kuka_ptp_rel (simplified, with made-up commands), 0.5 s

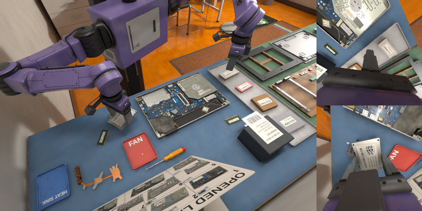R joints 94 98 93 139 -44 -118 -20, 324 -339 869, -3 1 -100, 98 20 -3, 70. L joints 134 25 46 94 -26 -84 91, 517 130 922, 0 0 -100, -34 94 0, 0. Torso joints 631. Base. Camera 697 -489 1390, -45 43 -78, 73 68 -4

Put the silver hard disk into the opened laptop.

R: PTP_REL {A1 2.45, A2 -22.36, A3 -3.35, A4 0.87, A5 -1.74, A6 5.40, A7 37.89}
R: GRIP(65.5)
